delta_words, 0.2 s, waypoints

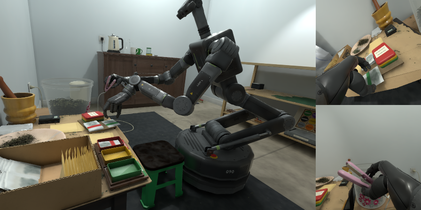R -327 218 1183, -40 47 -79, -79 -61 3, 36, tips 15 20 124, 24 72 125, 6 70 125, -10 41 61, -22 40 56. L -222 327 860, -13 98 -13, 71 18 68, 50, tips 15 -15 124, 24 -79 125, 6 -79 125, -10 -40 66, -22 -39 60. Base. Camera 379, 2 28 96, 100 -8 0

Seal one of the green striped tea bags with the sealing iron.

R up 1 tipaway 0 close 15t500504500i500499500m500498500r500500500l500500500 L left 1 down 23 away 2 cw 1i500500500r500500500l500500500 B500500500
